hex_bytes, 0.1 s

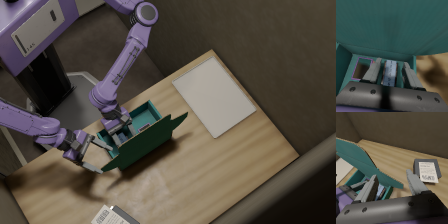R -165 1289 310, 77 58 -28, -35 0 -94, 71. L -96 1413 409, 38 74 -56, -83 0 -56, 53. Base. Camera 1527, 3 94 35, 100 -4 0

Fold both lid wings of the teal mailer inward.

80680480B8008008003EA8717337677AC81685B6EF800800800
